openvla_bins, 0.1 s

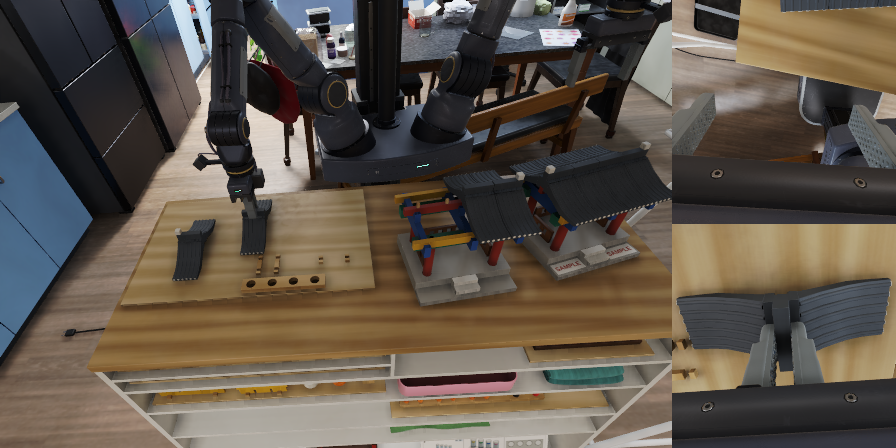R -204 -32 925, 8 73 68, -2 -68 73, 11. L 563 -316 811, 8 73 68, -99 15 -5, 110. Base. Camera 650, -8 -73 -68

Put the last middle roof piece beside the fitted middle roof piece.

128 127 127 128 128 128 0 128 128 128 128 128 128 255 128 128 128
